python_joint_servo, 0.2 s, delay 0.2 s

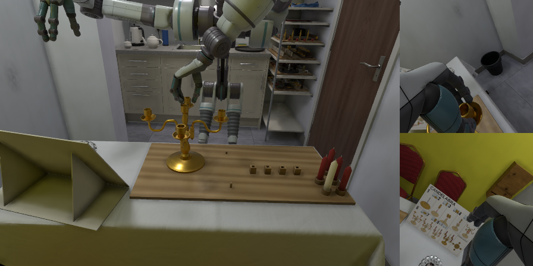R joints 32 97 14 114 89 -72 26, 605 -508 485, 0 0 -100, 100 0 0, 119, tips 21 -14 152, 30 130 154, 6 130 155. L joints 157 12 -141 126 -26 4 131, 486 -100 236, 2 2 -100, 1 100 2, 30, tips 21 -33 153, 34 -83 154, 9 -83 154. Torso joints 455. Base. Camera 1419 96 565, -88 -14 -46, -16 99 1
right.servo_j([0.564, 1.692, 0.241, 1.983, 1.552, -1.264, 0.460])
right.gripper.move(0.119)
right.move_thumb(0.021, -0.014, 0.152)
right.move_index(0.030, 0.130, 0.154)
right.move_middle(0.006, 0.130, 0.155)
left.servo_j([2.736, 0.216, -2.463, 2.202, -0.449, 0.064, 2.292])
left.gripper.move(0.030)
left.move_thumb(0.021, -0.033, 0.153)
left.move_index(0.034, -0.083, 0.154)
left.move_middle(0.009, -0.083, 0.154)
torso.move(0.455)
base.move(0.000, 0.000, 0.000)

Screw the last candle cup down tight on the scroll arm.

right.servo_j([0.566, 1.690, 0.241, 1.984, 1.550, -1.266, 0.461])
left.servo_j([2.919, -0.030, -2.560, 2.365, 0.083, -0.428, 2.513])
left.gripper.move(0.031)
